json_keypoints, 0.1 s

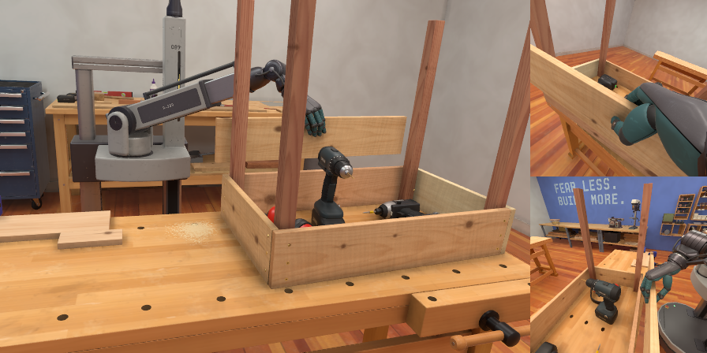R 468 581 260, -5 40 -92, 97 25 6, 11, tips 19 47 116, 21 75 124, 4 71 125, -13 69 120, -27 67 108. Camera 1711 -1 508, -91 30 -30, 30 95 7
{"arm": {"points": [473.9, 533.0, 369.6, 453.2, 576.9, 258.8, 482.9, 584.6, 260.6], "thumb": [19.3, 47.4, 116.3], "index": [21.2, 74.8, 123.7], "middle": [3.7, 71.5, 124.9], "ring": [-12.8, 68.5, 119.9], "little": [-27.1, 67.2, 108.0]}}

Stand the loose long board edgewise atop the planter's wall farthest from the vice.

{"arm": {"points": [475.4, 541.1, 368.1, 460.9, 586.8, 257.6, 480.4, 591.8, 259.0], "thumb": [21.2, 72.2, 97.5], "index": [21.2, 60.8, 121.8], "middle": [4.3, 62.0, 122.4], "ring": [-12.8, 64.4, 119.4], "little": [-27.0, 67.1, 108.0]}}
